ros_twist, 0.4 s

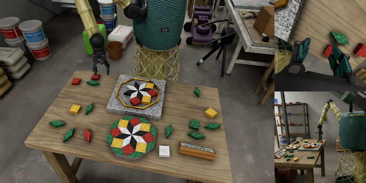R 436 -450 75, -1 1 -100, -2 -100 -1, 68. Base. Camera 1458 -282 852, -72 5 -69, 6 100 1

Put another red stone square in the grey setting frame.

twist: {linear: {x: -0.048, y: -0.108, z: -0.022}, angular: {x: 0.00, y: 0.01, z: -0.35}}
gripper: {position: 0.068}
cmd_vel: {linear: {x: 0.000, y: 0.000}, angular: {z: 0.000}}
